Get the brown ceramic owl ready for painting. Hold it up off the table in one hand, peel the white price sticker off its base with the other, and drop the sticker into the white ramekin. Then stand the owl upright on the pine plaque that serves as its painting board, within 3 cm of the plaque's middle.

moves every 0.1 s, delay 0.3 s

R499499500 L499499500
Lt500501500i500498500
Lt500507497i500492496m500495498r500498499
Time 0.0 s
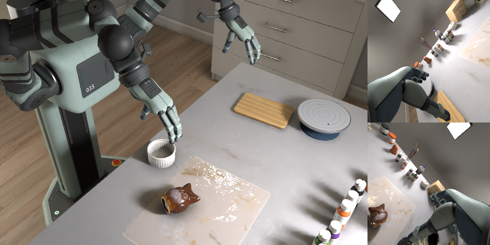C542 R487642407501600500580500440080t513490603i518589604m503590605r489590602e403607434 L541656501500600500420500560081t513510603i518411604m503411605r489410602e498616577

Lt500514493i500486492m500490494r500492496
R498500501 Lt499517489i500481487m500483488r500488493
Lt500515488i500485489m500487490r500482488
Lt499509492i500490491m500491493r500487490
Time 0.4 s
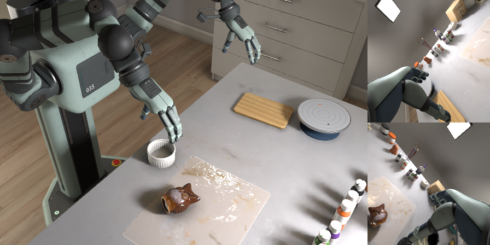C542 R487642407501600500580500440080t513490603i518589604m503590605r489590602e403607434 L541656501500600500420500560081t513514602i518408603m503408604r489409602e498615577

Lt501504495m500494495
Lr500497496
Lm500497498r500498498
Rm500499500
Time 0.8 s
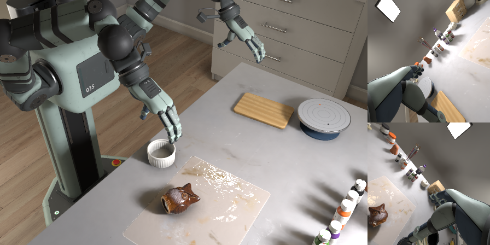C542 R487642407501600500580500440080t513490603i518589604m503590605r489590602e403607434 L541656501500600500420500560081t512531590i518390591m503392593r489391589e498615577

Ri498500500m500484499r500491501
Ri496500500m500463488r500464495
Ri496500500m501453468r502446473
Ri497500500m502464463r502456456
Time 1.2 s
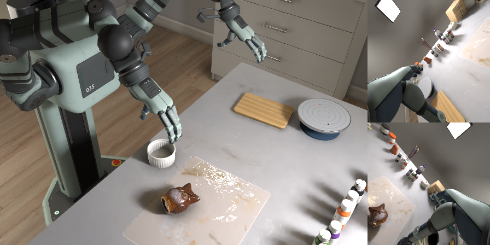C542 R487642407501600500580500440080t513490603i518589604m503589605r489590602e403607434 L541656501500600500420500560081t513531589i518390590m503389591r489389588e498615577

Rm502483472r502479460
hold
Rm500498494
Rm500500496r500500497
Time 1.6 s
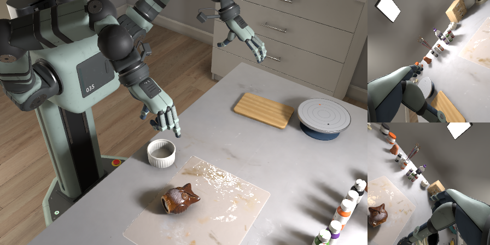C542 R487642407501600500580500440061t513490603i513589604m505538569r491533564e403607434 L541656501500600500420500560081t513531589i518390590m503389591r489389588e498615577

R498502499502501500500t500503501i500497501 L497502497499501501500
R496505497504502499500t500507501i500493501 L495505491498502502500
R494509495507504499500t500510501i500490501 L494510482497503504500
R492513492511506499500t500511500i500490500 L491514472496505505500
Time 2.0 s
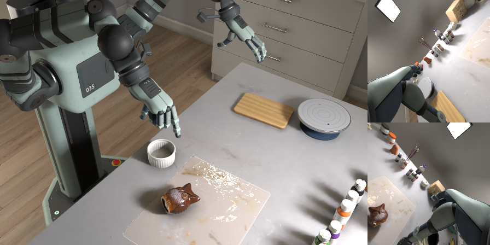C542 R487642407501600501580500440060t513490603i513588604m505536563r491533556e403607434 L540656500499600499420500560081t513531589i518390590m503389591r489389588e498616577

R491516490514507499500t500511500i500490500 L489517466494506507500
R489518490515508499500t500511500i500490500 L488520462493507508500
R489519490516509499500t500511500i500489500 L488521461493507508500
R488520491516509499500t500512500i500489500 L487521461493507508500
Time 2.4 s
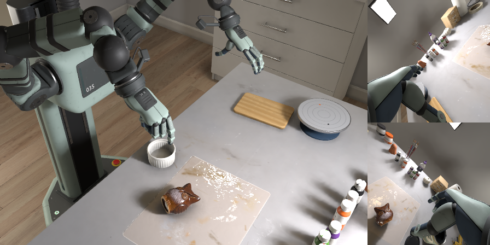C542 R484648404503599517575509434041t513503604i513576605m505537562r491533555e401610428 L537662489491599493425498566081t513531589i518389590m503389591r489389588e502618572

R488520490516508498500t500510500i500489500 L487521460492508509500
R488520490516508498500t500509500i500489500 L487521460492508509500
R489519490516508499500t500508500i500490500 L488521461493507508500
R489519491516508499500t500508500i500495500 L488522461493507508500
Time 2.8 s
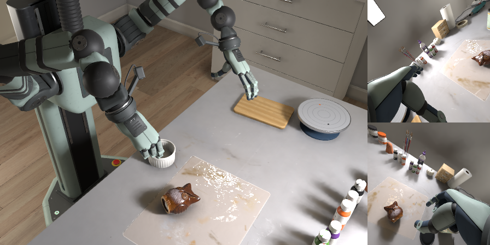C542 R480656400508592539566524429021t513516605i513562605m505537562r491533555e397616420 L531671472477596485433496574081t513531589i518389590m503389591r489389588e508623564

R489520491515508499500t500503500i500497500 L488521461492507509500e514524473
R489520491515508499500t500499500 L488521461492507509500e512526472
R490519492515509499500t500506498i500492498m500500499r500500499 L488522462493507508500e509526470
R489520492516509499500t500502500i500499500m499500500r500501500 L487522461493507508500
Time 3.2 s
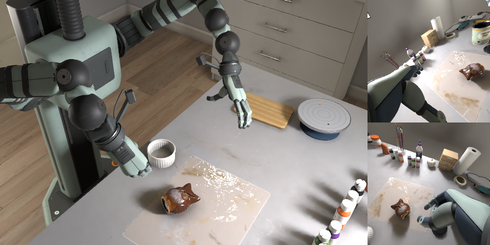C542 R476665396515580558558540429008t513524605i513554605m505537562r491533555e393624413 L526681454463590479442496582081t513531589i518389590m503389591r489389588e514631552

R488520491516508499500t500504499i500497499m499500500 L487522461492507508500
R489520491516508498500t501508498i501493498m500500498r500501498 L486523462493507508500
R490519493515508498500t500499501i500503501m501500500r500499500 L484525468494506507500
R490517494513507499500r500499501 L482525476496503504500
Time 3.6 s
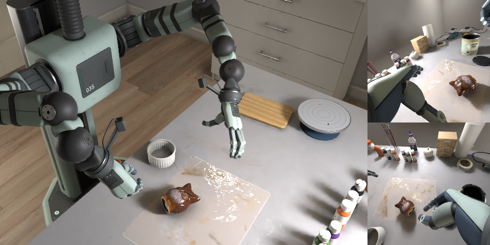C542 R472672393524566571551554433004t513526604i513550605m505537562r491534555e389630408 L521689438451583475451497587081t513531589i518389590m503389591r489389588e516639543

R492513495511506500500 L484521486497501502500
R495509497508505500500i499502500m500500501 L488515494
R497505500504503500500 L493508499
hold
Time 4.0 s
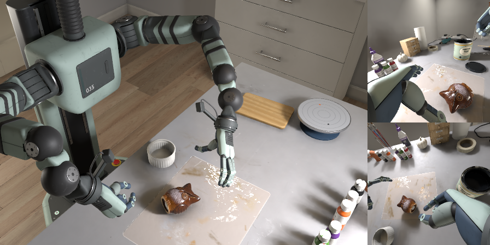C542 R468680389534547581544568442005t513526605i513552606m506537562r491533556e384640404 L513701424442577473458500591081t513531589i518389590m503389591r489389588e516652529

L499500501
hold
hold
hold
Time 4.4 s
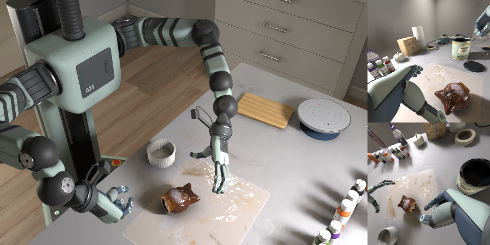C542 R467682388536544582543570443006t513526605i513552605m506537563r491533556e383642403 L511703423442576472457500590081t513531589i518389590m503389591r489389588e516653529

hold
R500498503 L500498503
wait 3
L494505500500499500500t499498502i500504503m500502502r500502502
L488512498500498500500t499495505i500508506m500506505r500506505
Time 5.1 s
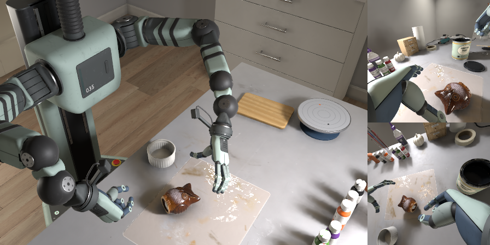C542 R468681389536544582543570443006t513526605i513552605m506537563r491533556e383642403 L512703424442577472457500590081t513531589i518389590m503389591r489389588e516653529

R499499502 L481521495501497500500t499491507i500510508m500509507r500509507
L477527492501497500500t500490508i500511508m500511508r500511508
L476528491t500492506i500511507m500511508r500511508
L479526492t500495504i500512507m500511507r500511507
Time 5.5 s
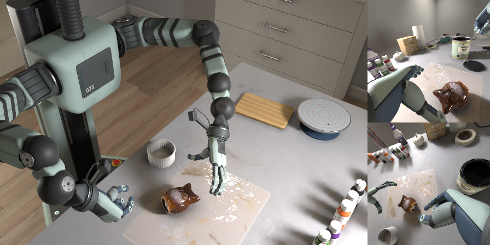C542 R468681389536544582543570443006t513526605i513552605m506537563r491533556e383642403 L508706423443577471456500590081t512528592i518395594m503393594r489392591e516655527

L484521494t500496502i500511505m500511505r500511505
L488515496t500495503i500512504m500512503r500512503
L494506498t500494503i500511501m500512501r500512501
Lt500492504i500509501m500511501r500510500
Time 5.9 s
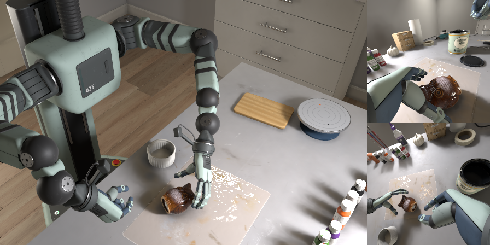C542 R467681389536544582543570443006t513526605i513552605m506537563r491533556e383642403 L500717419443577471454499589081t512519599i518406602m503404602r489404599e515660523

Lt500492503i500499500m500510500r500510500
Lt500490502m500510500r500506500
Lt500489501m500505500r500506500
Lt500494501i500501500m500500499r500502500
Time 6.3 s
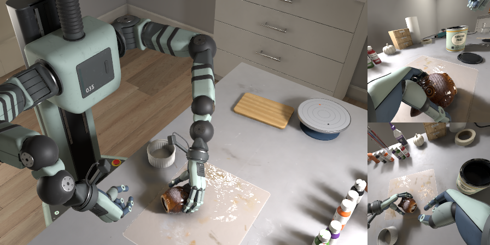C542 R467681389536544582543570443006t513526605i513552605m506537563r491533556e383642403 L497721417443577471454499589079t512512603i518420605m503420605r489420602e514662521

Lt500488502i500508501m500504499
Lt500477503i500515502m500509499
Lt501467501i499518501m500513499
Lm501513499
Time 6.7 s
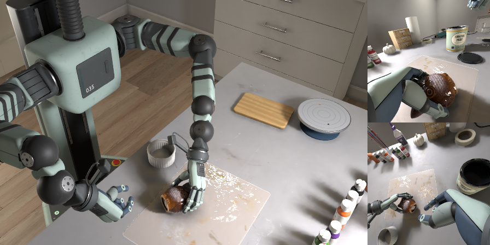C542 R467681389536544582543570443006t513526605i513552605m506537563r491533556e383642403 L497721417443577471454499589073t513505604i518417605m503423605r489426602e514662521

Lt501468500m501514499r500501500
Li500517501
L499500501
Li500517500
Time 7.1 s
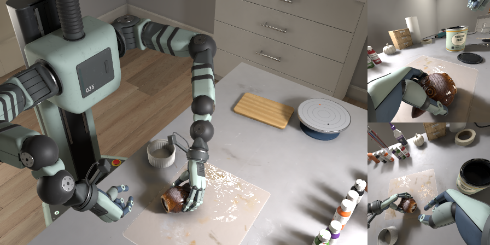C542 R467681389536544582543570443006t513526605i513552605m506537563r491533556e383642403 L497721417443577471454499589068t513502605i517421606m503423605r489426602e514662521

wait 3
R501500502502501499500 L500491501e500500500
R502501503504502499500 L500480501499500500500
R503502505507503499500 L500465502497500497500
R504503507509505499500 L500456503496501494500
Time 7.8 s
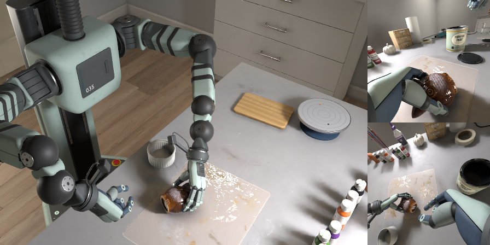C542 R468681389537543582543571444006t513526605i513552605m506537563r491533556e383642403 L497720417443577471454499589068t513503605i518421606m504423605r490427602e514662521

R504504508511506499500 L501458504494503490500
R505505509512507499500 L500466505492505486500
R507506509513507499500 L501473506491505484500
R507506509513507499500 L501478506491505484500
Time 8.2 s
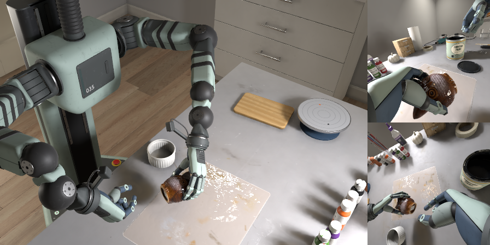C542 R470683391543532585541577451006t513526605i513552605m506537563r491533556e381646402 L497705418449580468456508589067t512502605i518422606m504424605r490427602e514652525

R506505509513507499500 L501480506491505485500e502492510
R506505509512507499500 L501481506491504485500e503495510
R506505509512507499500 L501483506491504484500
R506505509513507499500 L500484506490505484500
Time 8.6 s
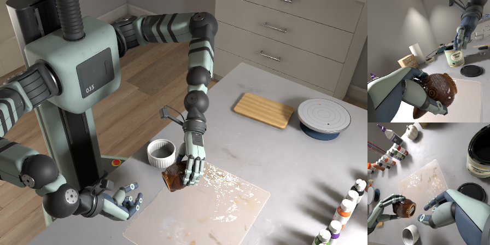C542 R473685394552514584537585463006t513526605i513552605m506537563r491533556e378653400 L498695420466585460467530590067t512502605i518422606m504424605r490427602e515646530

R506506509513507499500 L500484506491505485500
R506506510513507499500 L501484506491505485500
R506505510513507498500 L501484506491505484500
R506505510513507498500 L501484506490505484500
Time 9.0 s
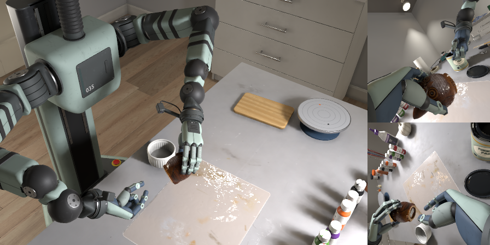C542 R476687397560497580535591476006t513526605i513552605m506537563r491533556e375659399 L499688421484585449483548586067t512502605i518422606m504424605r490427602e516643535

R506505509513507499500 L500485506491505484500
R506505509513507499500 L501484506491505484500t501470500
R506505510513507499500 L502484506491504485500
R507505510513507499500 L501485506491505485500e503504508
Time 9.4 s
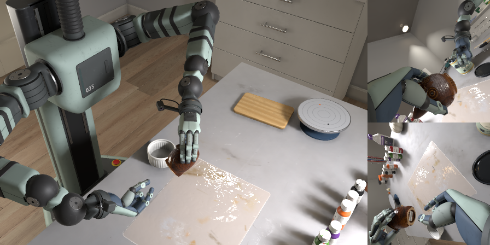C542 R479689400567483572535593489006t513526605i513552605m506537563r491533556e372664399 L500682423497580440500560580067t512502605i518422606m504424605r490427602e516641538

R507504510513507499500 L501485506490505484500
R507503511512507499500 L501486506490505484500
R508502512513507499500 L501485506491504484500
R510500513512507499500 L501485506491504485500
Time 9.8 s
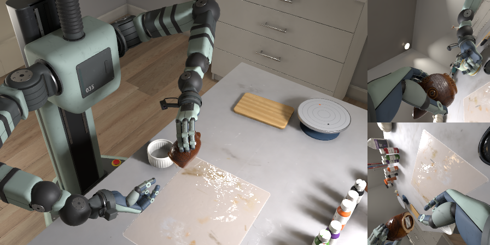C542 R482691404574469560536593504006t513526605i513552605m506537563r491533556e370669400 L501675424511570429520568570067t512502605i518422606m504424605r490427602e517641542

R512493515509505499500 L500487505491505485500
R513487515506503499500e507504499 L500491503492504487500
R510487512e507504499 L498497500495503491500
R507490509 L495503498497502495500
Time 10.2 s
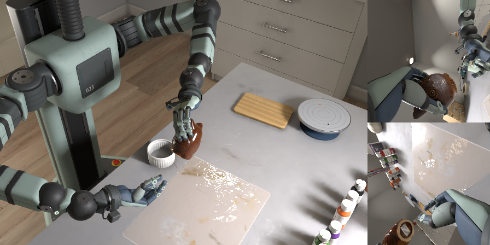C542 R487690409579458545538591519006t513526605i513552605m506537563r491533556e370673400 L501668426521553418544570557067t512502605i518422606m504424605r490427602e518642546

R503494505500500500500 L495503498
hold
hold
hold
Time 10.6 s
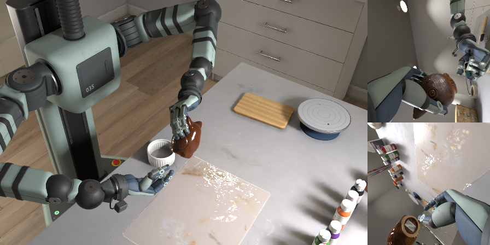C542 R490686412579456542539590521006t513526605i513552605m506537563r491533556e372674400 L500668425523547415551568552067t512502605i518422606m504424605r490427602e518643544

R502496503498501499500
R505492504496502498500
R508488506495503497500
R509487507494503497500 L500499502
R508489507496502498500
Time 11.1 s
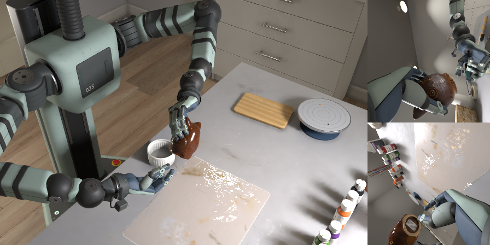C542 R491685412579456542540590519006t513526605i513552605m506537563r491533556e372674400 L500668425523547415551568552067t512502605i518422606m504424605r490427602e518643544

R505491507498501499500
R503494505
hold
hold
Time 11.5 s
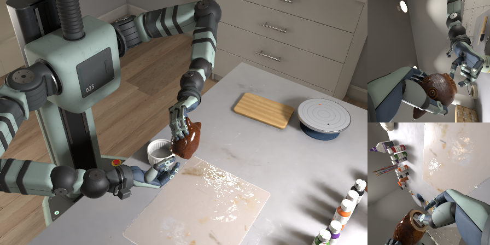C542 R495681415579456542543589511006t513526605i513552605m506537563r491533556e374673399 L500668425523547415551568552067t512502605i518422606m504424605r490427602e518643544

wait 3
R500498502
R501497502
R501496503 Lt501471500m499513499
R501497503
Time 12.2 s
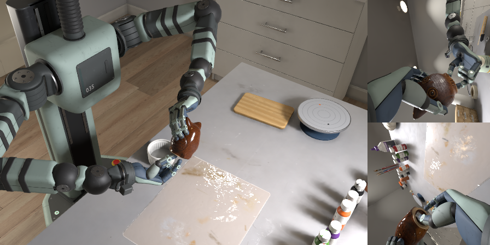C542 R495680415579456542544589511006t513526605i513552605m506537563r491533556e374672399 L500668425523547415551568552067t512502605i518422606m504424605r490427602e518643544

R501497503t500500499
R501497503
R501497503
R501497504t499499500
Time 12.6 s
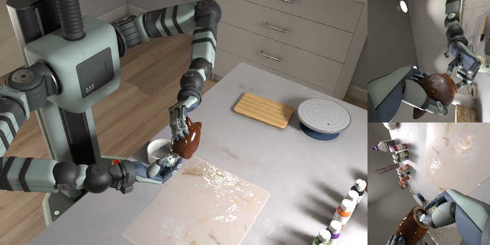C542 R496679416579456542544589511006t513526605i513552605m506537563r491533556e375672399 L501668425523547415551569552067t512502605i517422606m503424606r490427602e518643544

R502496504t499498501
R499499501 L499499502
Rt499497501
Rt499496501
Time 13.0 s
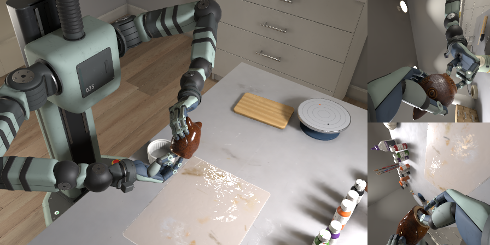C542 R496679416579456542544589511004t513528604i513552605m506537563r491533556e375672399 L501668425523547415551569552067t512503605i517422606m502424606r490427602e518643544

hold
hold
hold
R501499502t499496501
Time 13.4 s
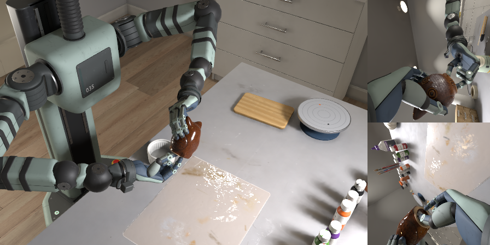C542 R496679416579456542544589511004t513527604i513552605m506537563r491533556e375672399 L500668425523547415551569552067t512503605i517422606m502424606r490427602e518643544

hold
R502500503
R502500504t500497501
R502500504
R502501504
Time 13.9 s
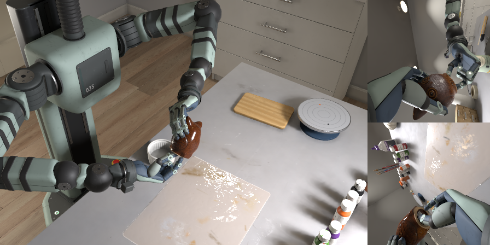C542 R496679416579456542544589511005t512526604i513552605m506537563r491533556e375672399 L501668425523547415551569552067t512503605i517422606m502424606r490427602e518643544

R502501504
R502501504t499498500
R501501503
R500502502
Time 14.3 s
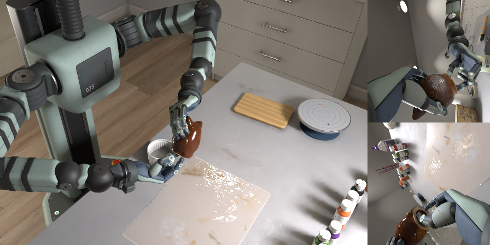C542 R497680416579456542544589511007t513525605i513552605m506537563r491533556e376673399 L501668425523547415551568552067t511503605i517422606m502424606r490427602e518643545

R498503500t499499499
R497504498
R496506497t500501499
R494507496t501502500 Lt500471501m501512499
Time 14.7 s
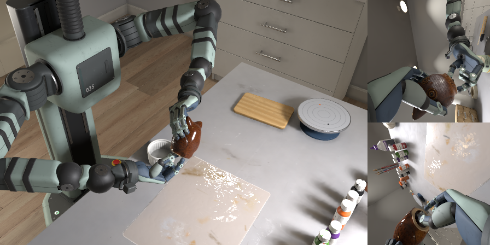C542 R497681417579456542544589511008t512524605i513552605m506537563r491533556e376673399 L500668425523547415551568552067t512503605i517422606m502424606r490427602e518643544

R494508495
R494508495 L500499501
R494506496
R495505497
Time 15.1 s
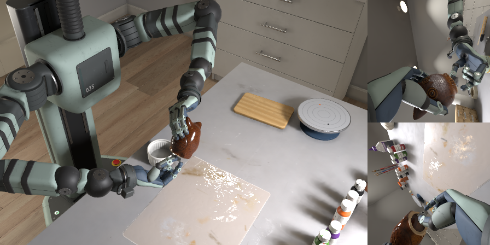C542 R495684415579456542544589511007t512525604i513552605m506537563r491533556e374674399 L500668425523547415551568552067t512503605i517422606m503424606r490427602e518643544

R497503499
hold
R500499501
hold
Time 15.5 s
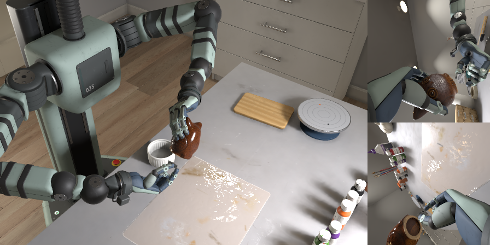C542 R493687413579456542544589511006t513526604i513552605m506537563r491533556e373674399 L500668425523547415551568552067t512503605i518422606m503424606r490427602e518643544

hold
Lt500472501
hold
hold
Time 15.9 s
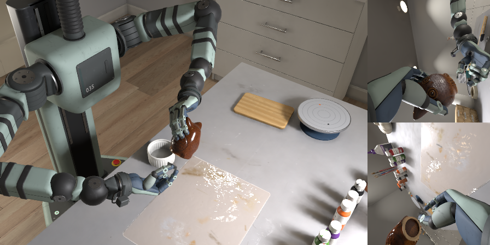C542 R493687412579456542544589511006t513526604i513552605m506537563r491533556e373674399 L500668425523547415551568552067t512503605i518422606m503424606r490427602e518643544

Rt500503500i500497500
Rt500504500i501496500
Rt500504500
Rt500501500i500499500m500500499r500500499
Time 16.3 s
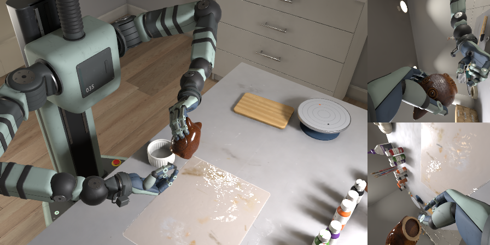C542 R493687412579456542544589511006t513526604i513552605m506537563r491533556e373674399 L500668425523547415551568552067t512503605i518422606m503424606r490427602e518643544

Rt500501500i500499500
Rm500500498r500501498
Ri500498500
Rt500502500
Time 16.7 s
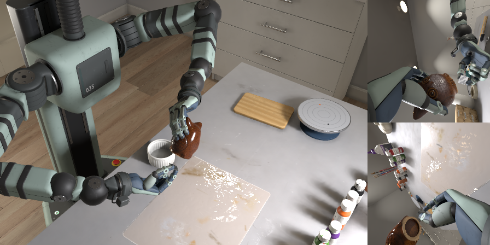C542 R493687412579456542544589511001t513529604i514549605m506537562r491533556e373674399 L500668425523547415551568552067t512503605i518422606m503424606r490427602e518643544

hold
R499499500499499499500t500503499i500498499 L501499503
R497499497496498498500i500497499 L503498506
R494499494492496498500 L506498509501499500500
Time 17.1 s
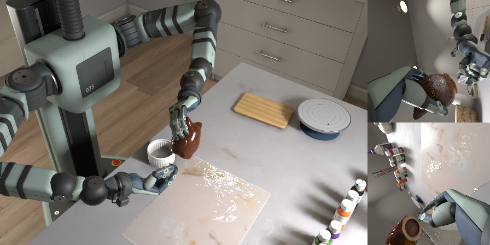C542 R493687412579456542544589511001t513529605i513548606m506537561r491534554e373674399 L500668425523547415551568552067t512503605i518422606m503424606r490427602e518643544

R491499491488494497500 L509499512501498499500
R491499492486493496500 L512499516502498499500
R493499497485491495500i500499500 L515500520503498499500
R495501504484491496500 L517501522503497499500
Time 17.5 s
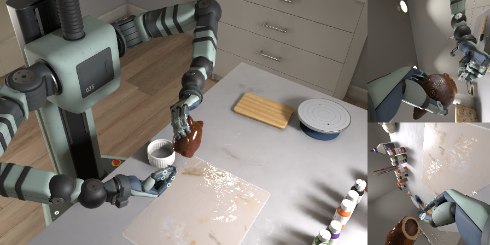C542 R492687411577457547545589507000t513530604i513547605m506537561r491534554e372674400 L502668427524548415551568552067t512503605i518422606m503424606r490427602e518643546

R497501508483491496500 L518504524504496499500
R498501511483491495500 L517504525504495498500t499473501
R499501513484491495500 L517506525505495498500
R500502514484491496500 L517506525505496498500
